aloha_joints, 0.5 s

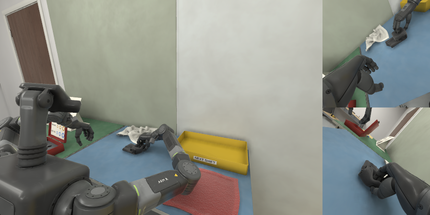R joints 88 31 -64 75 114 -60 -51, 620 -37 22, 5 37 -93, 14 92 37, 22, tips 16 29 124, 21 67 126, 3 65 126, -13 60 122, -28 63 109. L joints 122 63 -73 137 83 -93 68, 419 203 131, 0 0 -100, -100 9 0, 44, tips 15 -17 124, 21 -76 125, 4 -77 125, -13 -77 122, -27 -79 110. Torso joints 124. Base. Camera -108 -483 523, 89 37 -27, 38 -93 -3
[2.124, 1.096, -1.282, 2.384, 1.456, -1.619, 1.185, 0.46, 0.015, -0.017, 0.124, 0.021, -0.076, 0.125, 0.004, -0.077, 0.125, -0.013, -0.077, 0.122, -0.027, -0.079, 0.110, 1.533, 0.541, -1.114, 1.303, 1.986, -1.044, -0.889, 0.23, 0.016, 0.029, 0.124, 0.021, 0.067, 0.126, 0.003, 0.065, 0.126, -0.013, 0.060, 0.122, -0.028, 0.063, 0.109, 0.124, 0.000, 0.000, 0.000]

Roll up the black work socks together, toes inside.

[2.124, 1.096, -1.282, 2.382, 1.457, -1.619, 1.184, 0.46, 0.015, -0.017, 0.124, 0.021, -0.076, 0.125, 0.004, -0.076, 0.125, -0.013, -0.077, 0.122, -0.027, -0.079, 0.110, 1.530, 0.532, -1.120, 1.295, 1.978, -1.041, -0.888, 0.05, 0.015, 0.036, 0.124, 0.021, 0.064, 0.126, 0.004, 0.064, 0.125, -0.013, 0.049, 0.122, -0.027, 0.053, 0.109, 0.124, 0.000, 0.000, 0.000]
